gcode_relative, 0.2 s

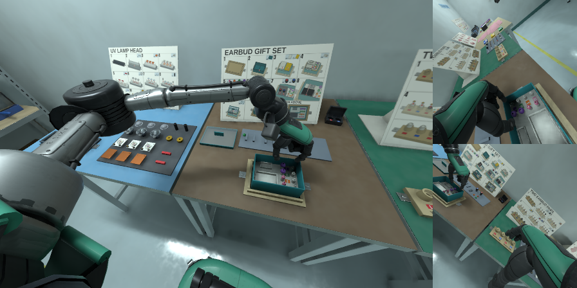R 302 -422 235, 0 0 -100, 98 21 0, 96, tips 15 -12 123, 21 106 124, 4 106 125, -13 107 122, -28 104 102. L 478 -43 80, -1 -1 -100, -20 98 0, 25, tips 15 -19 125, 15 -74 125, 6 -43 74, -10 -40 66, -22 -39 60. Base. Camera 170 32 426, 62 30 -72, 36 -93 -8

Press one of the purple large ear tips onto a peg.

T2 G91 G1 X0.0 Y0.0 Z0.0 A0.0 B0.0 C0.0 S19.0
T2 M100 (thumb) 0.2 -4.7 0.0
T2 M100 (index) 0.0 4.1 0.0
